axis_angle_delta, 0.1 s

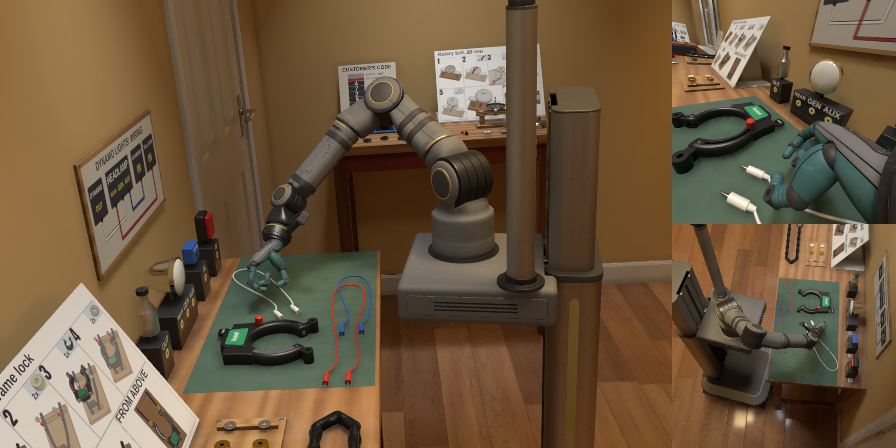R 451 135 46, -37 44 -82, 77 64 0, 12, tips 14 22 91, 14 55 92, 5 37 62. Base. Camera -68 1509 738, 24 -90 -35, -97 -23 -8

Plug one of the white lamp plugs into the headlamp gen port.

position: -0.1 0.2 -0.7; rotation: -0.98 -0.21 0.00 0.1; gripper: 1.0; thumb: 0.0 0.0 0.0; index: 0.0 -0.2 -0.1; middle: 0.0 0.0 0.0
base: 0.0 0.0 0.0
